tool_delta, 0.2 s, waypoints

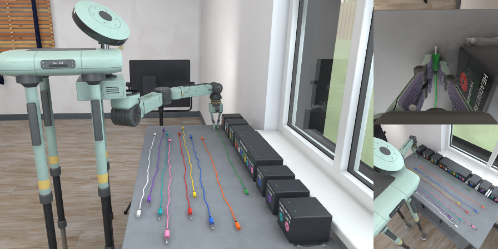R 187 578 1914, 3 100 1, 100 -3 5, 11. Base. Camera 597, 0 29 96, 100 0 0

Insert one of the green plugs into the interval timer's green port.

R500500499500500500489 B500500500
